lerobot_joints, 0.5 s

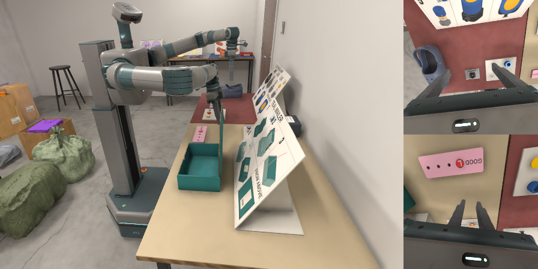R joints 96 38 -98 119 -101 85 -82, 573 -169 890, 21 -6 -98, 27 96 0, 34. L joints 106 41 -92 95 -78 97 -125, 628 242 1029, 0 0 -100, 0 -100 0, 128. Torso joints 634. Base. Camera 599 -1240 1367, -11 88 -46, 99 10 -4
{"right_j1.pos": 96.0, "right_j2.pos": 38.3, "right_j3.pos": -98.5, "right_j4.pos": 119.2, "right_j5.pos": -101.2, "right_j6.pos": 84.9, "right_j7.pos": -82.3, "right_grip.pos": 27, "left_j1.pos": 105.6, "left_j2.pos": 40.7, "left_j3.pos": -91.8, "left_j4.pos": 94.6, "left_j5.pos": -77.6, "left_j6.pos": 97.3, "left_j7.pos": -125.5, "left_grip.pos": 100, "t1.pos": 633.6, "forward.pos": 0.0, "left.pos": 0.0, "turn_left.pos": 0.0}

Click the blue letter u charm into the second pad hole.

{"right_j1.pos": 91.6, "right_j2.pos": 38.3, "right_j3.pos": -98.9, "right_j4.pos": 105.0, "right_j5.pos": -114.7, "right_j6.pos": 62.5, "right_j7.pos": -126.1, "right_grip.pos": 27, "left_j1.pos": 105.7, "left_j2.pos": 40.8, "left_j3.pos": -91.8, "left_j4.pos": 94.7, "left_j5.pos": -77.5, "left_j6.pos": 97.4, "left_j7.pos": -125.5, "left_grip.pos": 100, "t1.pos": 633.1, "forward.pos": 0.0, "left.pos": -0.1, "turn_left.pos": 0.0}
